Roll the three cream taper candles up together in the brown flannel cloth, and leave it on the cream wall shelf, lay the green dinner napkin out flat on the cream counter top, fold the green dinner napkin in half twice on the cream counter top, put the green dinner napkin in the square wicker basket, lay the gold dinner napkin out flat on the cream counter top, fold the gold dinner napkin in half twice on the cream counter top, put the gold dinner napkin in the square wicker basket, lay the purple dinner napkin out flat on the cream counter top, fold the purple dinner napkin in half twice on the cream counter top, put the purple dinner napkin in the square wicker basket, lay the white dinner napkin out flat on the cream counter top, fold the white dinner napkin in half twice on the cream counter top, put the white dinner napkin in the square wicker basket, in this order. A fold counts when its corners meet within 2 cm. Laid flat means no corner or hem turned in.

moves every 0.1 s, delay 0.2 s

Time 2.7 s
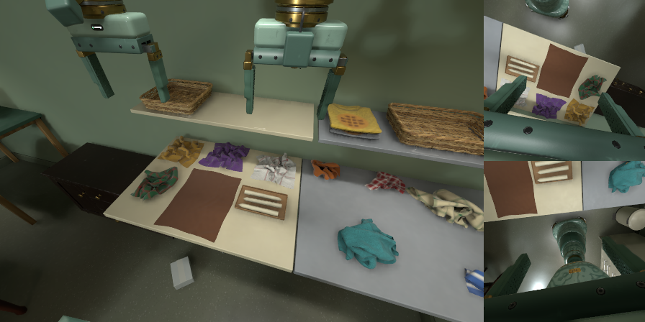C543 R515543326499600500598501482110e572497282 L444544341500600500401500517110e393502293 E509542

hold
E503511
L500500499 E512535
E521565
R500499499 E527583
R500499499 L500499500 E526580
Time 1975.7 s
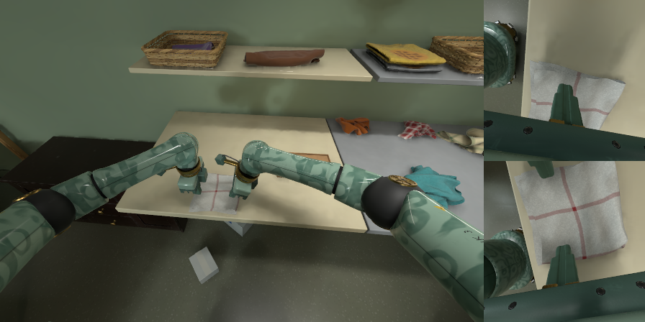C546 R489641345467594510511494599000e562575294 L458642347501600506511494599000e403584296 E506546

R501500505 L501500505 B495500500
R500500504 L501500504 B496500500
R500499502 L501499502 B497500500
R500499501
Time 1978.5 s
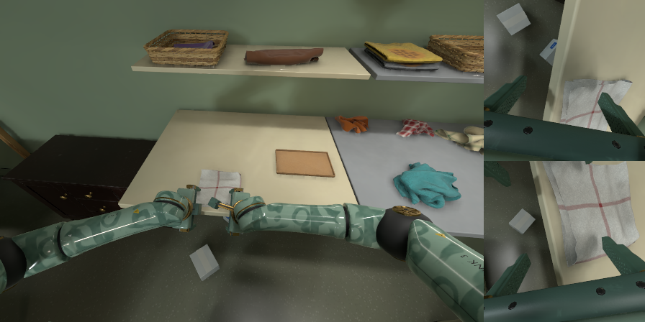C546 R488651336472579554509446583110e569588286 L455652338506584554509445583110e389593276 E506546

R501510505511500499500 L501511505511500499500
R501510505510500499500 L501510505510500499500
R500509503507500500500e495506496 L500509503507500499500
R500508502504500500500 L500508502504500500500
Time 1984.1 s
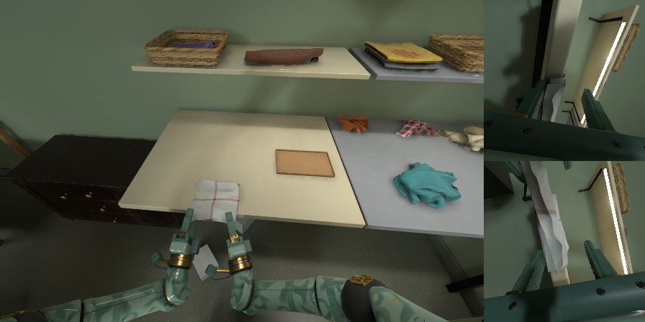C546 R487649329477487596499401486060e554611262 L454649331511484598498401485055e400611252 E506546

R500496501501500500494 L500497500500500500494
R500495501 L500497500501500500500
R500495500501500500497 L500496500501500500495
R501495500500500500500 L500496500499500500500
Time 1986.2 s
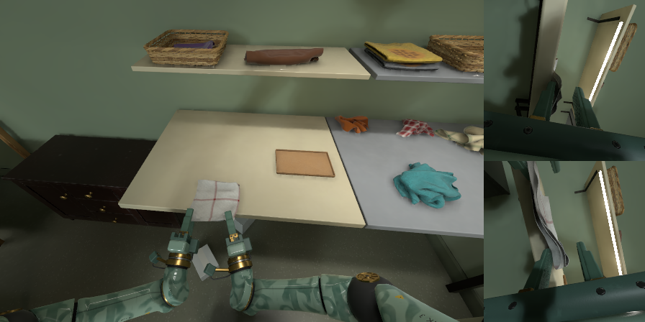C546 R487644328476485596498401484038e557610263 L454645330511485598498401485028e397610252 E506546

R500498498 L500499498
hold
hold
hold
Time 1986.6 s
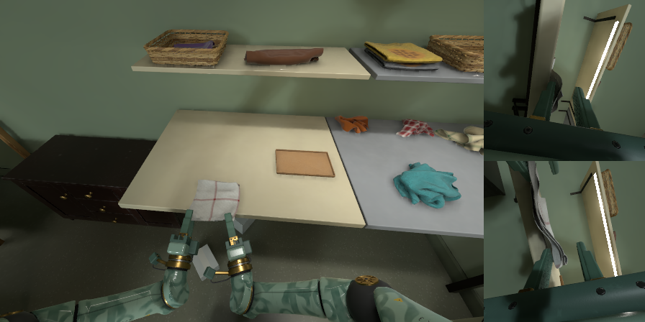C546 R486644326476482595498402481038e556611262 L454645329511483598498401483028e397610251 E506546

hold
L500499501
R500500501
R501500504499500500500 L500500502499500500500
R501499505 L500500503
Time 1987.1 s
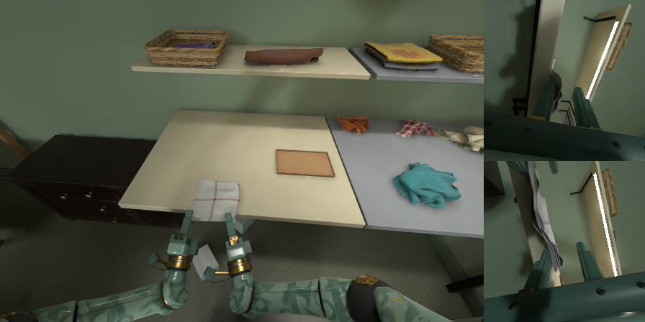C546 R486644326476482595498402481038e556611262 L454645329511483598498401483028e397610251 E506546

R501500505 L500500504498500500500
R500500505499500500497 L500500504
R500500504499500500497 L500499503499500500500
R501500502500500500497 L501499502
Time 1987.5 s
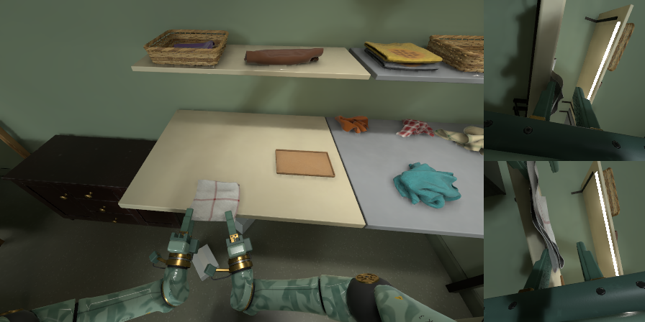C546 R487644328476483596498402482038e556610263 L454645331511485598498401485028e397610252 E506546

R500500501
L500500500
hold
hold
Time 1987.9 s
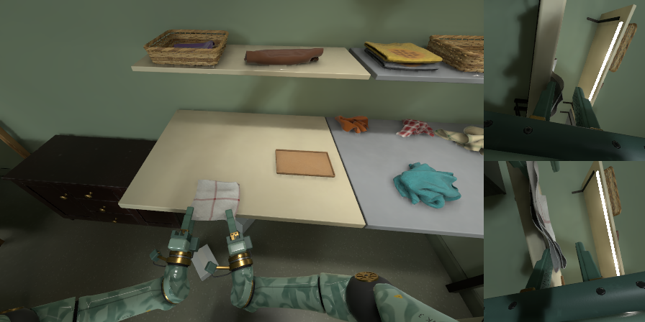C546 R487644329476483596498402482035e556610264 L455645332511486598498401486028e397610252 E506546

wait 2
R500500499498500500495 L500500500498500500496
R501501499496500500490 L500501500497500501491
R501503500495500500500 L500502499496500501500
R500504500494500501494 L501503499496500500496
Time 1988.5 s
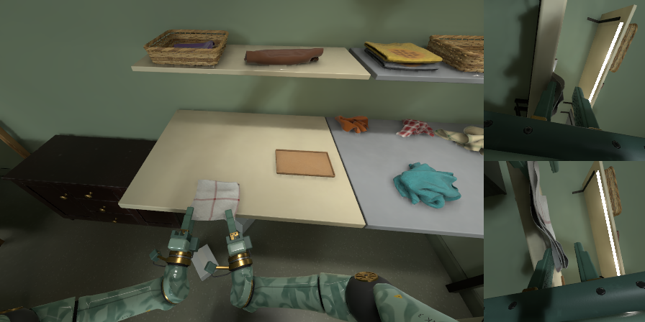C546 R487644329476484596498401484030e556610264 L455645332511487599498401487024e397609252 E506546

R499504499494500501500 L501503500495500500500
R500504499494500500494 L500502500495500501496
R500503500495500500500e504497505 L500502499496500500500
R500502500496500501500e503497505 L500502499497500500500
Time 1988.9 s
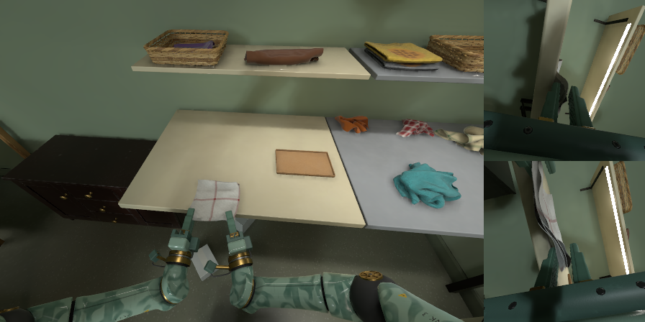C546 R487645329477492597499400492019e558610264 L455646332511493599499400493015e395609252 E506546

Re502498502
R500500500499500500500
hold
hold
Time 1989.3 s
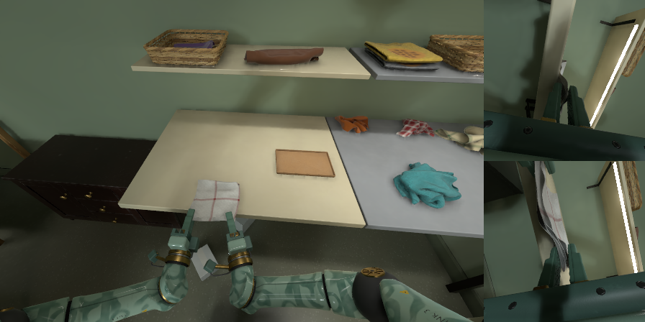C546 R487646329477498597500400498013e559609265 L455647331511498599500400498011e394608252 E506546

R500501499498500500494 L500500500498500500495
R500502499497500500494 L500502500497500500494
R501503500497500500495 L500502500497500500500
R500503500497500500500 L500502500497500501500
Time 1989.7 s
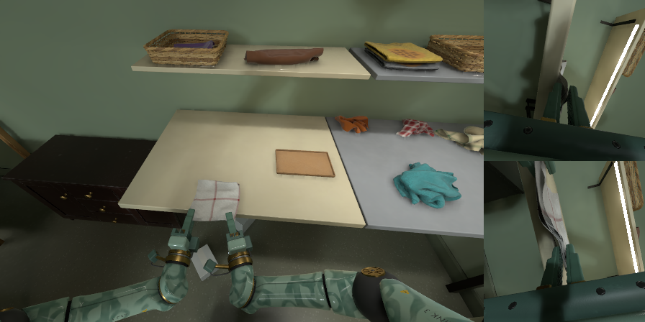C546 R487647329477499597500400499004e559609265 L455647332511499599500400499004e394608252 E506546

hold
L500500500499500500500
hold
hold
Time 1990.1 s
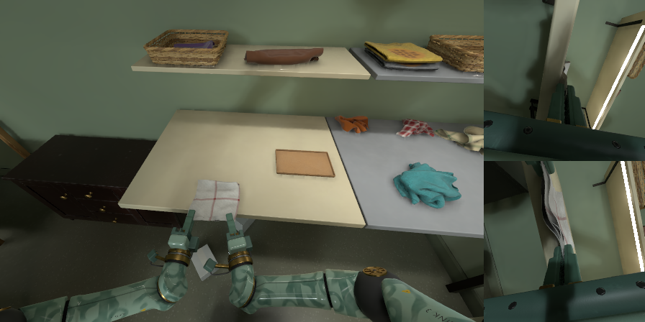C546 R487648329477503597500400503003e560609265 L454648332511503599501400503003e393607252 E506546

hold
R500498500497500501500 L500498500497501500500
R501495501494501501500 L500495500495501501500
R501491502493501501500 L500491501493501501500
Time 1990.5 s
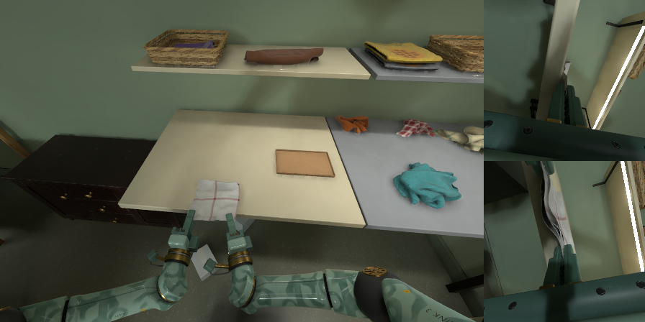C546 R487648329477503597500400504003e560609265 L455648332511504599500400504003e393607252 E506546

R500488502492501501500 L500489502492502501500
R500487502492502501500 L500487503492502501500
R501486503492502500500 L501486503492502501500
R501486503491500501500 L501486503491501501500
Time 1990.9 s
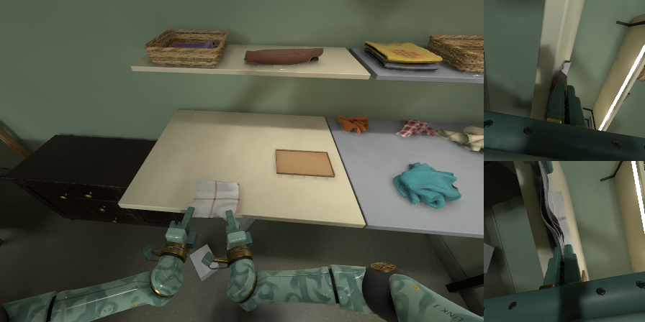C546 R487644330478514597502401515003e563607267 L454644332513515598502401515003e389604253 E506546

R501486504491499501500 L501486503491500501500
R501485506491500501500 L501485505491499501500
R501485507491500501500 L501484506491499501500
R501485508490499501500e508488512 L501484507491499501500e497492513
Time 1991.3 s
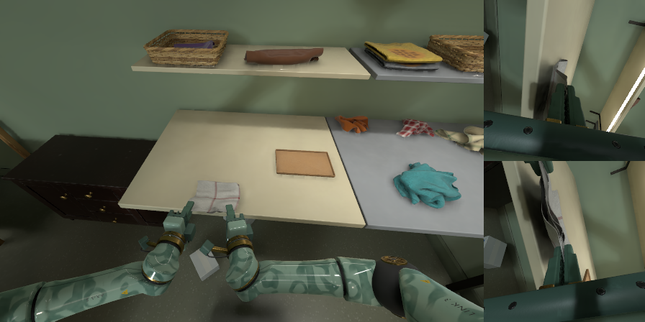C546 R487638332478526594504404527003e567605269 L455638334513528595504404528003e385600255 E506546

R502483509490499501500e508486514 L502483507491499501500
R502483509491499501500 L502482508490499501500
R502482509491499501500 L501482508490499501500
R502481510491499501500 L501481508491499501500
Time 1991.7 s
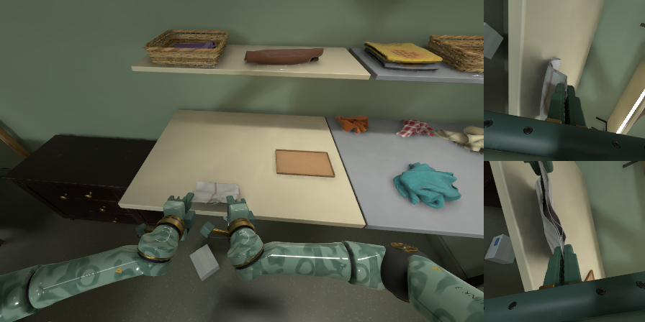C546 R488631335477539589505409541003e570601274 L456631337511541590505409541003e383597260 E506546

R501480510491499501500 L501480508492499501500
R501477510491499500500 L502477509492500501500
R502474511492500500500 L502474511492500501500
R501471512492500501500e499482516 L501471512492500500500
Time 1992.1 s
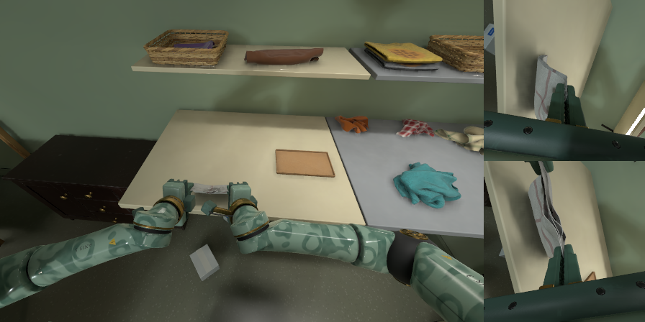C546 R488622339475550583506415553003e572596278 L456623341509553584506415553003e384595266 E506546

R501469514492500501500e499479517 L501469513492500500500
R501470513493500500500 L502470513492500501500
R501473511493500500500 L502472512492500501500
R501479508494500501500 L501479508493500500500
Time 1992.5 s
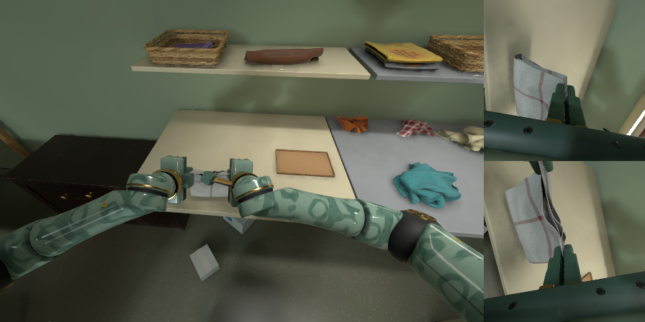C546 R489610345474559576507422563003e573588285 L457610346509562578507422562003e387592274 E506546

R501486506495500501500 L500486505495500500500
R500493503497500500500 L500493502
hold
hold
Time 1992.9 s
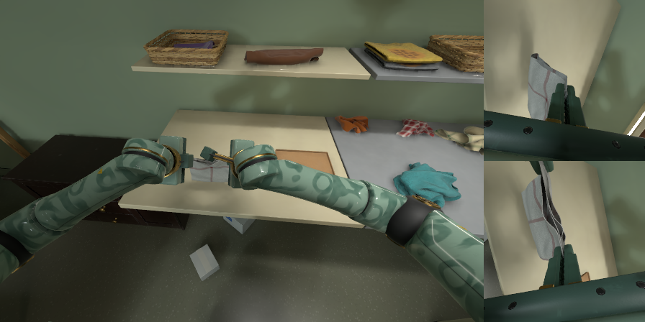C546 R489602348473565571508428569003e571583289 L457602350509569572508428569003e390589282 E506546

hold
hold
hold
hold
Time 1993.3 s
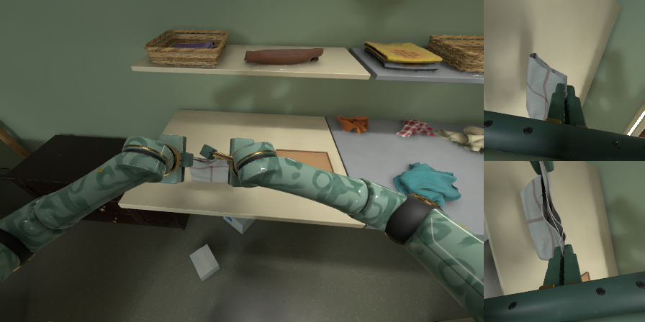C546 R489602348473565571507428569003e571582289 L457602350508569572508428569003e391589283 E506546

hold
R501494500 L500494500
R501488500501500500500 L500488500501500500500
R500479501502500500500 L500479501
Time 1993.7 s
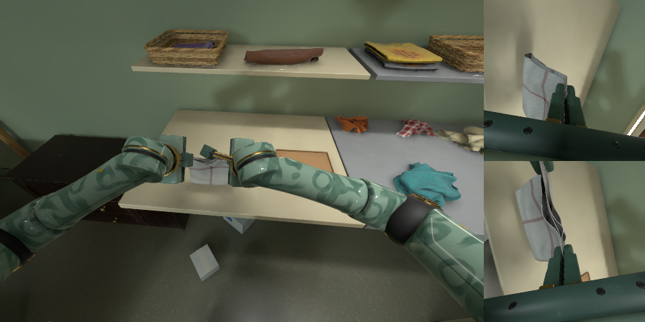C546 R489602348473565571507428569003e571582289 L457602350508569572508428569003e391589283 E506546

R499471501502500500500 L500471501502500500500
R499463502502500500500 L500463502502500500500
R499458502502500500500 L499458502502500500500
R499454502502500499500 L499453502503500500500
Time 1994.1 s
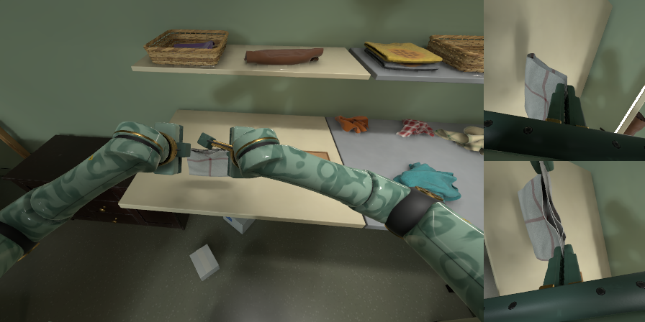C546 R489592349473563573507426567003e571579291 L457592350509567573507426567003e391586286 E506546

R500451502503501499500 L500450502503500500500
R500450503503501500500 L500449502502500500500
R500450502502500500500 L500450502502500500500
R500453502503500500500 L500453501503500500500
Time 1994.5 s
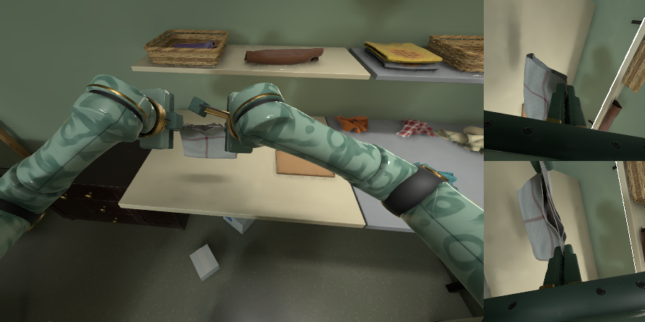C546 R489571350474561575507424564003e568570296 L457572351509565576507424564003e393577294 E506546

R499455501503500500500 L500455501503500499500
R500457501504500499500 L500457500504500499500
R501457501505500499500 L500457500505500500500e504473510
R501456501506500500500 L501456501506500500500e506474509
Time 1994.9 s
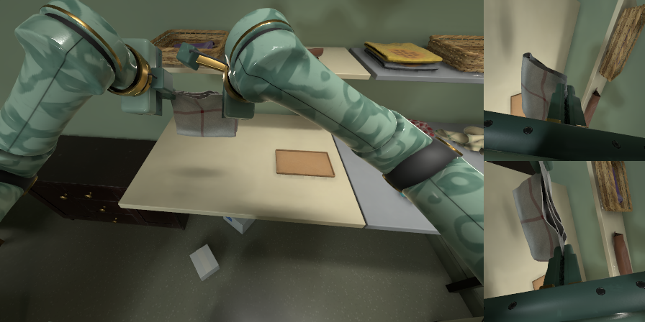C546 R489551351474558577507421561003e565557300 L457551352509561578507421561003e395563302 E506546

R502454501506500500500 L502454501506500499500e507472508
R501453500506500499500 L502452500506500499500
R501453501507500499500 L502452499506500499500e501465503
R501455501507500500500 L501455500507500499500e501468501
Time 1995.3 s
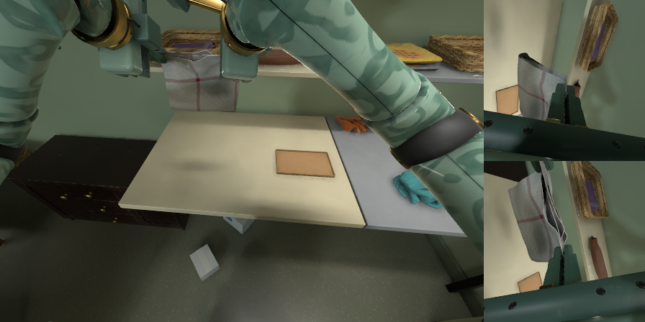C546 R489532351475551582506416554003e563546301 L457532353509555583506416554003e397551306 E506546

R502458500506500500500 L501458500507500500500e505475502
R502463500506500499500 L502463500506500500500e508481503
R501469500506500499500 L502469500506500499500e509487503
R501478500505500500500 L501478500505500499500
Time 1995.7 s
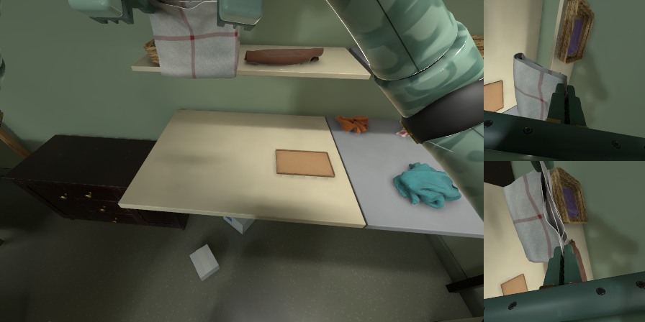C546 R490513352475544586505412547003e560534301 L458513353509547588505412546003e399537307 E506546

R501486500504500500500 L500486499504500499500
R501493500503500500500 L500493499
R500497500 L500497500501500500500
hold
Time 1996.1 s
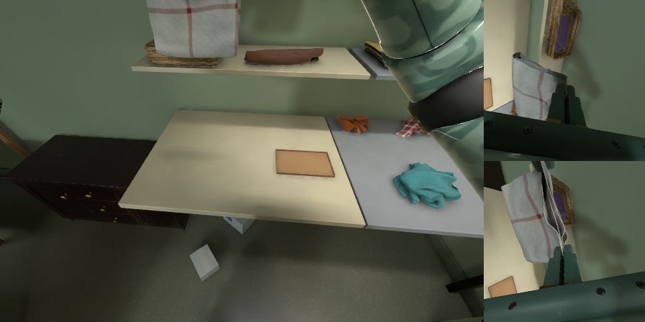C546 R490504352475539589504409541003e559529301 L458505353510541591504409541003e401533307 E506546

hold
L500500499
hold
hold
